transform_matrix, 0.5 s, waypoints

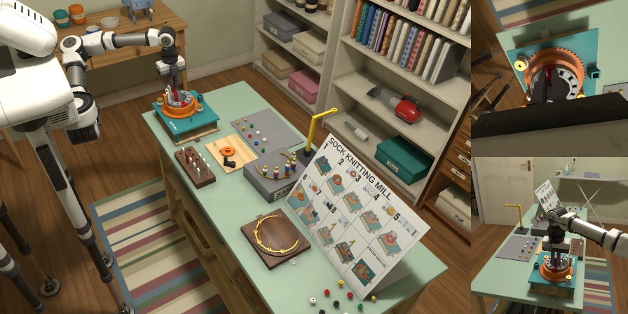R 656 182 155, 0 0 -100, 100 0 0, 9. Base. Camera 179 -1167 1083, 36 62 -69, 86 -50 0
matrix: 0.004 1.000 -0.005 0.656 1.000 -0.004 -0.003 0.182 -0.003 -0.005 -1.000 0.155; gripper: 0.009
base: 0.000 0.000 0.000

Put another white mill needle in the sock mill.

matrix: 0.005 1.000 0.001 0.654 1.000 -0.005 -0.007 0.178 -0.007 0.001 -1.000 0.180; gripper: 0.012
